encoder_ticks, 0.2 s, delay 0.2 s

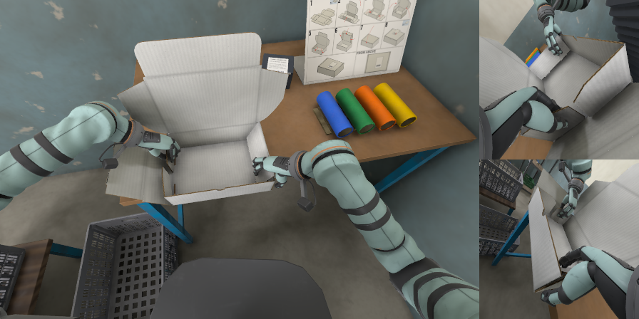R joints 22 25 -26 128 69 -100 25, 386 -67 844, 5 5 -100, 56 83 7, 55, tips 13 11 105, 18 76 107, 4 82 105. L joints 34 62 -33 110 105 -71 -15, 442 214 843, 1 -1 -100, -31 95 -1, 0, tips 10 -35 105, 17 -43 106, 4 -45 104. Torso joints 226. Base. Head 2 50. Camera 139 2 1336, 53 2 -85, 3 -100 0
2299,2328,1755,3500,2828,911,2336,55,13,11,105,18,76,107,4,82,105,2435,2758,1677,3298,3244,1242,1879,0,10,-35,105,17,-43,106,4,-45,104,226,0,0,2048,2067,2615

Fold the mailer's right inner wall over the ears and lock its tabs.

2341,2360,1759,3448,2936,921,2242,66,12,-1,105,18,79,105,3,78,106,2434,2751,1673,3285,3243,1241,1870,0,16,-65,88,15,-23,95,4,-38,101,226,0,0,2048,2067,2615
